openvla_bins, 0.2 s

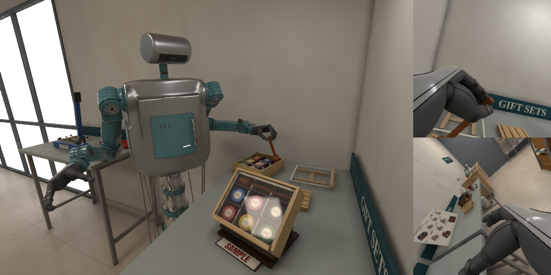R -399 159 620, 75 29 -59, -65 47 -60, 96, tips 15 -12 123, 21 106 124, 4 106 125. L 322 1 1079, 6 60 -80, -90 38 21, 9, tips 15 -33 124, 21 -56 125, 4 -57 125. Base. Camera 499, -5 -96 -26

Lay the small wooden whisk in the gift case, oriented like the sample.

128 128 128 128 128 128 255 128 128 128 128 128 128 128 128 128 126 147 130 135 131 124 0 128 128 128 128 128 128 128 128 128 128 128 128
